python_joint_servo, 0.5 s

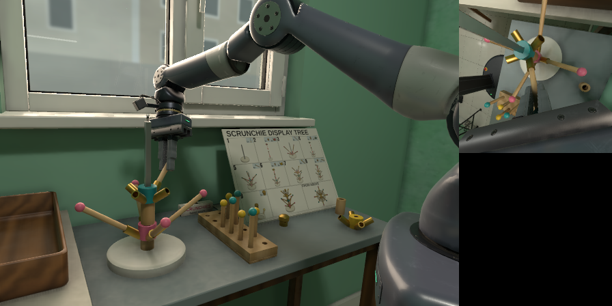R joints 12 71 31 15 95 75, 654 -63 191, -23 31 -92, 97 8 -21, 11. Torso joints 528. Camera 178 499 357, 47 -87 -17, -87 -48 5
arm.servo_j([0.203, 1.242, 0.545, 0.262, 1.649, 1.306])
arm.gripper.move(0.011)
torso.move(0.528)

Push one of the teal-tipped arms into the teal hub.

arm.servo_j([0.196, 1.239, 0.567, 0.264, 1.629, 1.309])
arm.gripper.move(0.000)
